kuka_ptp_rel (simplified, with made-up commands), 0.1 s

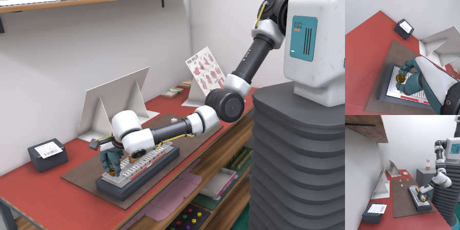R joints 37 -9 51 -43 -78 77, 593 -236 89, 0 0 -100, 40 -92 0, 27, tips 15 27 124, 24 68 125, 7 69 125, -10 42 58, -22 40 53. Torso joints 444. Base. Camera 641 618 637, -28 -87 -40, -94 33 -7

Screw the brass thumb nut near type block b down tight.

PTP_REL {A1 -2.44, A2 1.07, A3 4.97, A4 5.34, A5 3.40, A6 -12.00}
GRIP(27.5)
